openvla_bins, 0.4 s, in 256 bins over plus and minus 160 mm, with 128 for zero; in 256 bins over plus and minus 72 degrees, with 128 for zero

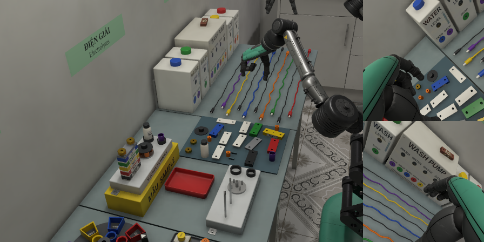R 437 -479 1703, 9 83 56, -93 -13 34, 96, tips 15 -12 123, 21 106 124, 4 106 125, -13 107 122, -28 104 102. L 258 -164 1390, 8 83 55, 85 24 -47, 45, tips 15 -5 124, 16 -88 125, 6 -43 75, -10 -40 66, -21 -39 60. Base. Camera 929, -8 -83 -56

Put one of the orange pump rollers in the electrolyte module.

128 128 128 128 128 128 255 128 128 128 128 128 128 128 128 128 128 128 128 128 128 128 173 186 176 131 153 145 51 128 117 128 128 140 128 128 128 128 128 128 128 128 128 128 128 128 128
